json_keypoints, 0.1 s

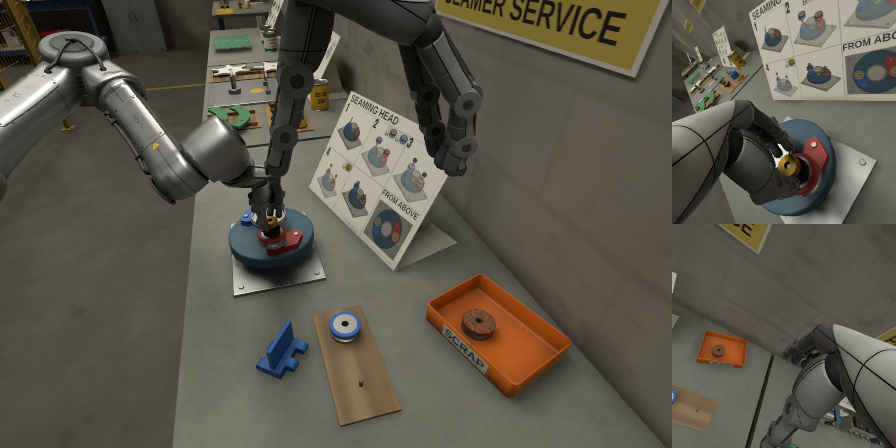R 602 116 1332, 0 0 -100, 100 0 0, 104, tips 9 -10 133, 25 112 135, 7 113 135, -11 113 131. L 474 495 1007, 2 -1 -100, -28 -96 1, 34, tips 14 -25 134, 26 -75 135, 7 -76 135, -11 -44 71. Camera 566 -138 1457, 5 80 -60, 100 -8 -2
{"right": {"points": [602.6, 116.3, 1452.2, 540.5, 115.9, 1332.3, 664.2, 115.9, 1332.1], "thumb": [8.8, -9.9, 133.1], "index": [24.9, 112.2, 134.9], "middle": [6.5, 112.7, 135.3], "ring": [-11.4, 113.1, 131.4]}, "left": {"points": [472.0, 496.3, 1126.6, 466.5, 468.6, 1006.9, 481.5, 520.5, 1006.4], "thumb": [14.4, -25.5, 134.2], "index": [25.9, -75.4, 135.5], "middle": [6.7, -76.0, 134.9], "ring": [-10.7, -43.6, 71.4]}}

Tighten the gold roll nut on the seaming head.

{"right": {"points": [602.4, 115.6, 1452.2, 540.4, 115.4, 1332.2, 664.1, 115.4, 1332.1]}, "left": {"points": [473.0, 493.1, 1126.0, 476.6, 466.4, 1006.0, 469.5, 519.9, 1006.0], "thumb": [14.6, -25.7, 134.2], "index": [26.3, -75.4, 135.4], "middle": [6.7, -76.0, 135.1], "ring": [-10.7, -43.6, 71.5]}}
